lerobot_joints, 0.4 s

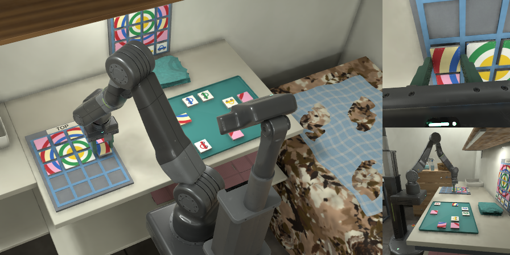R joints -27 42 98 0 39 28, 484 147 37, 0 0 -100, 0 100 0, 50. Torso joints 419. Base. Camera -678 526 1473, 57 -37 -74, -47 -88 7
{"j1.pos": -27.5, "j2.pos": 42.3, "j3.pos": 98.3, "j4.pos": 0.0, "j5.pos": 39.4, "j6.pos": 27.6, "grip.pos": 45, "t1.pos": 419.0, "forward.pos": 0.0, "left.pos": 0.0, "turn_left.pos": 0.0}

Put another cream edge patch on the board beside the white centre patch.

{"j1.pos": -27.5, "j2.pos": 43.7, "j3.pos": 98.5, "j4.pos": 0.0, "j5.pos": 37.8, "j6.pos": 27.6, "grip.pos": 42, "t1.pos": 419.1, "forward.pos": 0.0, "left.pos": -0.1, "turn_left.pos": 0.0}
